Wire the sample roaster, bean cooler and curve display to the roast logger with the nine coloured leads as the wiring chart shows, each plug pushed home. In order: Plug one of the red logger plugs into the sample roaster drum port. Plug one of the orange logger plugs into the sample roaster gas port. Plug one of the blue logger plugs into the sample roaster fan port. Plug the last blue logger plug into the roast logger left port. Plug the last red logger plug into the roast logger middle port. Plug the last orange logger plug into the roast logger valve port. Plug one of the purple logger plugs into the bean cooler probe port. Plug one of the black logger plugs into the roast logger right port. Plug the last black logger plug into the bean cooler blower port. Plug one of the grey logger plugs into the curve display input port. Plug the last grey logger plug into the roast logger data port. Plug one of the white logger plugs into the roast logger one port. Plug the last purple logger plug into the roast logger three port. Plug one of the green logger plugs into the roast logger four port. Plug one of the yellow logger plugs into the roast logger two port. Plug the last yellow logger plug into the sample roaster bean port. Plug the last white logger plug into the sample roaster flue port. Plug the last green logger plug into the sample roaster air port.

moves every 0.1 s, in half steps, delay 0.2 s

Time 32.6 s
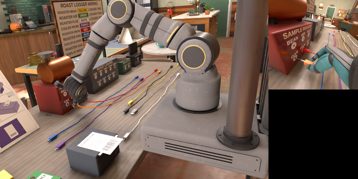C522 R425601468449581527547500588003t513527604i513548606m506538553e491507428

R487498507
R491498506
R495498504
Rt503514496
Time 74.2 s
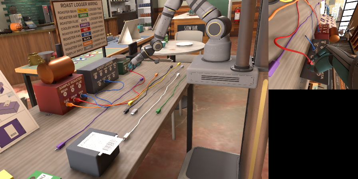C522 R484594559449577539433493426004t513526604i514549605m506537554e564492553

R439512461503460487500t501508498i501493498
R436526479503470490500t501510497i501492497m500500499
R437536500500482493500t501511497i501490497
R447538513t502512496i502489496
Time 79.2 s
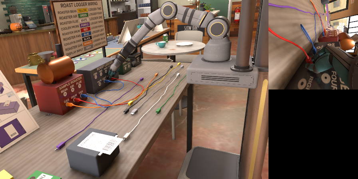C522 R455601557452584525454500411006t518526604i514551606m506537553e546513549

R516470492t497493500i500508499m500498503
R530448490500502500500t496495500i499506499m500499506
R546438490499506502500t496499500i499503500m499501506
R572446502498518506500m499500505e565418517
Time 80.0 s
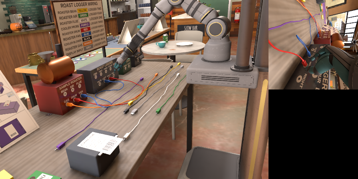C522 R470590557452582531441496419014t513520604i513558606m505536560e560495553

R596508536501548506500
R584506534499550504500
R577504534500550503500
R568502532500550500500
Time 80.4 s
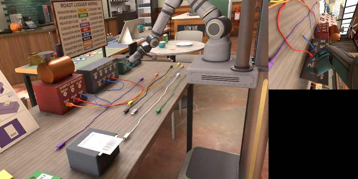C522 R487591563459581542422493438014t513521604i513558606m505536562e567488550

R565502530501550498500
R561502526500550497500
R559502525500550497500
R557502524500550497500
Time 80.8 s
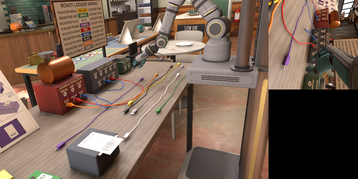C522 R499592569472581552408493462014t513521604i513558606m505536562e568484544

R555502524500550497500
R553504523498548496500
R550502523498548496500
R549502522499548494500
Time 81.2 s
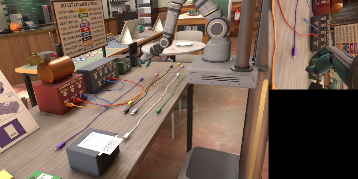C522 R509592572489581557401494490014t513521604i513558606m505536562e568482539

R549502522499550494500
R547502524499550494500
R546502522499548494500
R543502520499544494500
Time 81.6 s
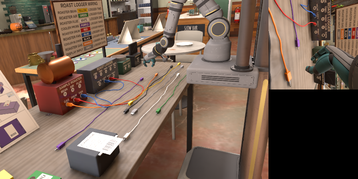C522 R518593576507582557402497518014t513521604i513558606m505536562e568481535

R537502518498538496500
R527502513498530496500
R520502510500522497500
R511500506
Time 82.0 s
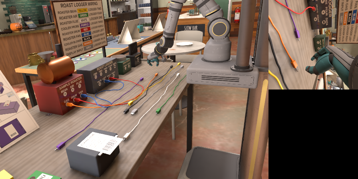C522 R525593579522582553408499540014t513521604i513558606m505536562e567481533

hold
hold
hold
R494510491498496499500
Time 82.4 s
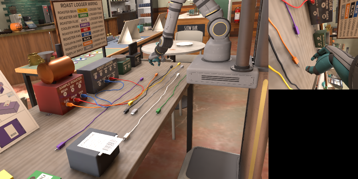C522 R526593580526582552410500545014t513521604i513558606m505536562e567481532

R492522481498490499500
R490544480498486499500
R494560488500486500500
R500564503
R505560514
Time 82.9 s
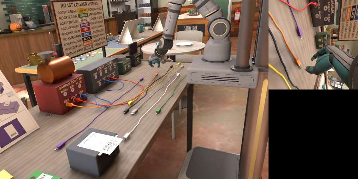C522 R525598577523582552408501540014t513521604i513558606m505536562e562485533

R507548518499498502500
R507538518
R506524512
hold
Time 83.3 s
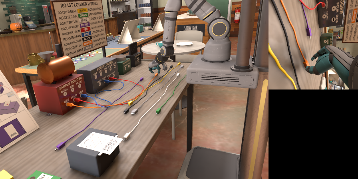C522 R525607579522582553407500537014t513521604i513558606m505536562e556491537

hold
hold
Rt500502500i500496500
R500502500t500505500i500494500
Ri500494500
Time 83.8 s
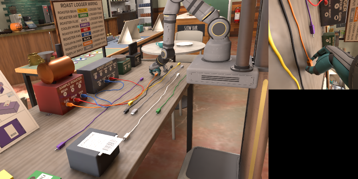C522 R526609580521582553407500537014t513521604i513558606m505536562e555493538

Rt500504500i501494500
Rt500504500i501494500
Rt500504500i501493500
R502498501t500504500i501493499
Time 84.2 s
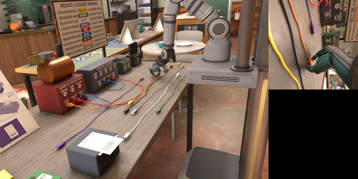C522 R526610580521582553407500537006t513525604i513552606m505536562e555493538

R502496501t500503499i501494498
R500482503t501508497i502490496m500500498
R499466502t501510497m500500497
R499442502t500507498i500495498
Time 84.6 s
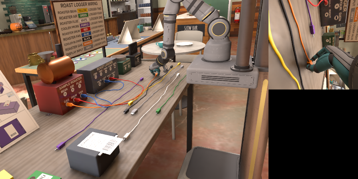C522 R526609580521582553407500537004t513526605i514549606m505536562e555492538

R498426496502498501500m500500497
R487420485505490506500m500500497
R475428473509480512500t501506498i501494498
R464454462512472517500
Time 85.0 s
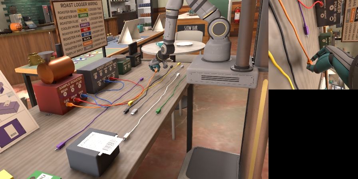C522 R526600579520582554407499536003t513526604i513549606m505536558e563484534

R458478456515468519500m500500498
R455496450517466523500i501493498
R453502449517464523500i501494498m500501498
R453504449517462523500i501493498
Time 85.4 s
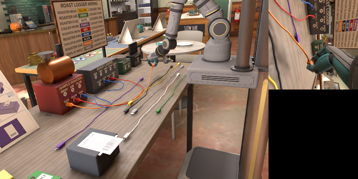C522 R519592573504579561403488521004t513526604i513549606m505537556e565482532

R453504449516462522500t501508498i501492497
R452504448516460522500t501507499i501493498m500500499
R450504447515460519500t501508498i501492497
R449504445515458517500t501507498i501494498
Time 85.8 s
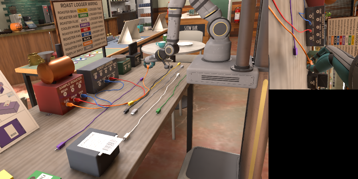C522 R511592565480571567403475498004t513526604i513548605m505538555e559487532

R447504444513456513500t501508498i501492498
R444502445511456509500t501506498i501494498
R443502443509454502500t501507498i501493498
R443502443508454496500t501509498i502491497
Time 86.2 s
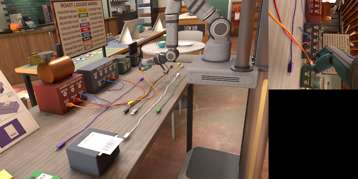C522 R501593555458563565409467473004t513527604i513549606m505537554e553493531

R441502445507454490500t501510497i502490496m500500499
R443500446505456486500t501512497i502489496
R442500448503458482500t501513496i501488495
R445498450503460480500i502487495
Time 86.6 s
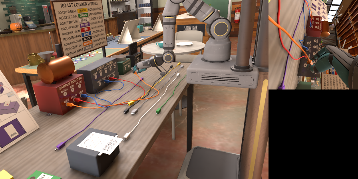C522 R491593545443561555419471449003t513527604i514548605m505537554e552493529

R446498451502460474500
R448498453503462472500
R448498453502462471500
R450498454502462471500
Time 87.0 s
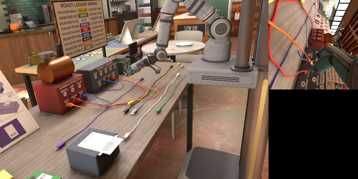C522 R481594536440567543431482430003t513527604i514548605m505537553e554491529

R448500455502462471500
R445504460503464472500
R439510468504468475500
R434522487502476481500t502513495
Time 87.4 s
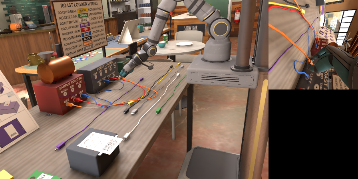C522 R473594528444577531446493416003t513527604i514548605m505537553e553493532

R435532506501486488500
R447536517
R459530517
R479518511
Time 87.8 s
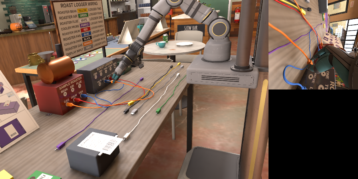C522 R462598525448582525456500410003t513527604i514548605m505537553e548501537

R491508506t503511497i501489496
Rt503507499i500494498
Rt502505499i499495498
Rm500500501
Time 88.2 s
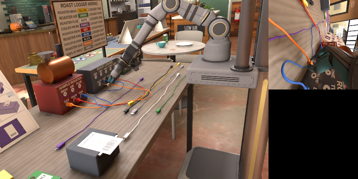C522 R458601527449582525457500410003t513527604i514548605m505537553e546505537

hold
hold
R488498506498498499500
R478498509497496498500
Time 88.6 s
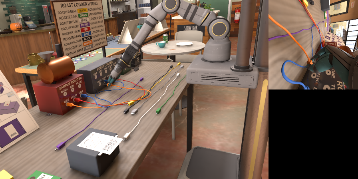C522 R458601527448582525457500410004t514527604i513549605m505537554e546505537

R471498511498494496500
R474498511
R479498511
R483498509
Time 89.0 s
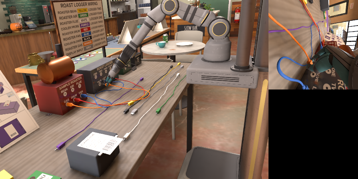C522 R454601528449583522459500409004t514527604i513549605m505537554e544508536

R484498511
R485498506
Rt499506498i501494498m500500501
R495500504
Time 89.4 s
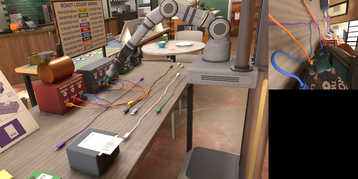C522 R451601530449583522459500409004t514527604i513549605m505537554e542510536

hold
hold
hold
R496500505t500511497i502489497
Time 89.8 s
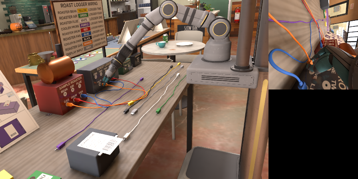C522 R450601530449583522459500409004t514527604i513549605m505537555e542511536

R491500508t500518494i503483493
R487500510t501524490i504477489m500500499
R486500512t501526489i505474487
R485500513t502528487i506472485m500500498
R487500513
